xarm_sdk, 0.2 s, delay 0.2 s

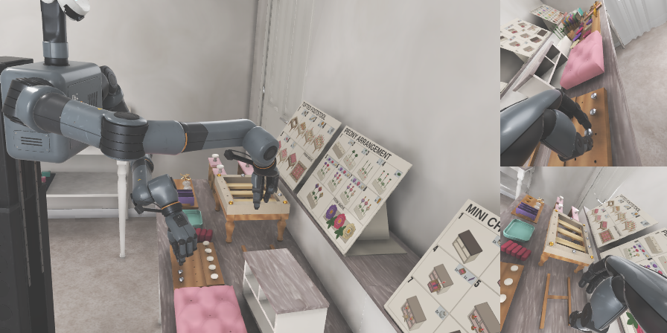R 649 -21 253, 0 0 -100, 23 97 0, 42, tips 17 17 124, 26 76 124, 6 76 125, -13 40 66. L 428 -42 46, 7 7 -100, -73 69 0, 2, tips 15 -33 123, 24 -58 125, 6 -44 70, -13 -40 62. Base. Camera 677 -1238 759, -5 95 -32, 99 8 8
right.set_servo_cartesian([648.8, -20.7, 253.4, -179.8, -0.2, 166.8])
right.set_gripper_position(371)
right.move_thumb(17.1, 17.4, 124.0)
right.move_index(26.2, 75.6, 124.3)
right.move_middle(5.6, 76.0, 124.6)
right.move_ring(-13.1, 40.0, 66.3)
left.set_servo_cartesian([428.1, -42.1, 46.4, -179.9, 5.6, -133.4])
left.set_gripper_position(16)
left.move_thumb(15.4, -32.6, 123.0)
left.move_index(24.5, -58.0, 124.6)
left.move_middle(5.6, -43.8, 70.3)
left.move_ring(-13.2, -40.2, 62.4)
base.move(0.0, 0.0, 0.0)

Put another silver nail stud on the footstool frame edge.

right.set_servo_cartesian([648.7, -20.3, 253.3, -179.8, -0.2, 166.8])
right.set_gripper_position(372)
right.move_thumb(17.2, 17.5, 124.0)
right.move_middle(5.6, 75.2, 124.5)
right.move_ring(-13.3, 40.5, 65.7)
left.set_servo_cartesian([446.6, 8.7, 95.9, -179.8, 5.5, -131.6])
left.set_gripper_position(0)
left.move_thumb(17.6, -41.1, 120.7)
left.move_index(23.7, -48.2, 121.1)
left.move_middle(5.6, -43.8, 65.5)
left.move_ring(-13.2, -41.2, 57.6)
